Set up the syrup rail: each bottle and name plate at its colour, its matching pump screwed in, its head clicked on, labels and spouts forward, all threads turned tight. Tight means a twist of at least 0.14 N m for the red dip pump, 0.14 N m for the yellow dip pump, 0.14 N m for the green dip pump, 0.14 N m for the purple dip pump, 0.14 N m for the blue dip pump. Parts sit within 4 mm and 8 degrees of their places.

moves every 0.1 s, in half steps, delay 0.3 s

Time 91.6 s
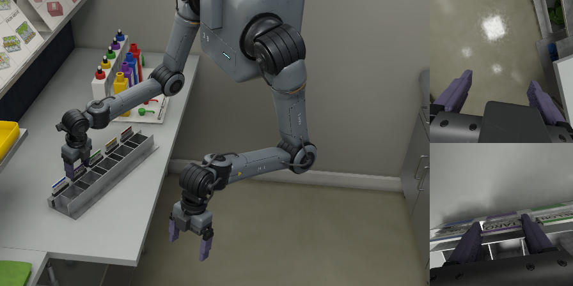C536 R385776586486599509552500586072e461715640 L485752478489599487422500563094e561717538

R500492500
R501476502
R501472502
R500476500
R500486500
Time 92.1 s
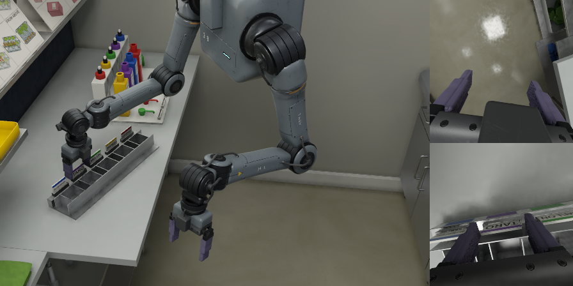C536 R385775586486599509552500586074e461715640 L486752478489599487422500563094e561717538

hold
R500500500
hold
hold
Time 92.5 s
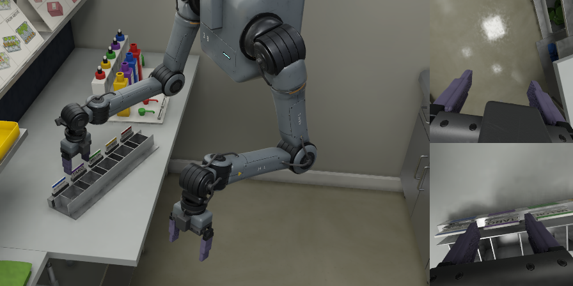C536 R385770586486599509552500586074e462715640 L485752478489599487422500563094e561717538

R500496500 L500498500
R500486500e500486500 L500488500e500486500
R500474500e500470500 L500472500e500470500
R499460498e500460500 L500460500e500460500
R500452500e500460500 L500452500e499460496
R500452500e500460500 L500452500e499460496
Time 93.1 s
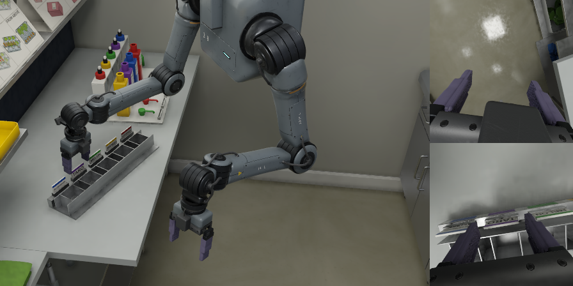C536 R385769586486599509552500586074e462714640 L486751478489599487422500563094e561716538

R500454500e500460500 L498454501e499460498
R500458500e500460500 L500458500e499460498
R498460501e500460500 L500460500e500460500
R500462500e500460500 L500462500e500460500
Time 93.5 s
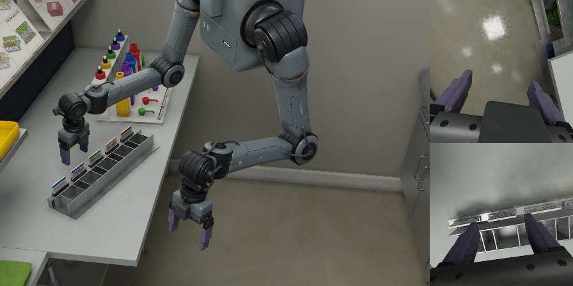C536 R385759586486599509552500586074e462706640 L486741478489599487422500563094e561708537

R500462500e501460502 L500462500e500460500
R500462500e501460502 L500462500e500460500
R500460500e500460500 L500460500e500460500
R500460500e500460500 L500460500e501460502
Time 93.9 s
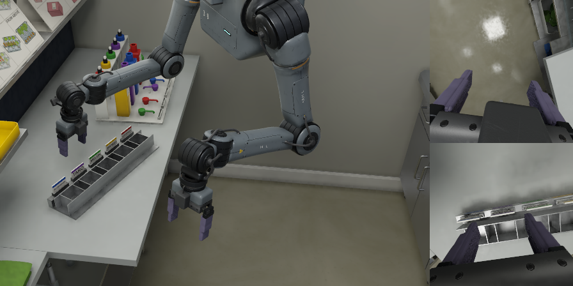C536 R385750586486599509552500586074e461697640 L485731478489598487422500563094e561699537

R500466500e500460500 L500466500e499460504
R500476500e502462499 L500476500e500462506
R500488500e502478499 Le499478504
hold
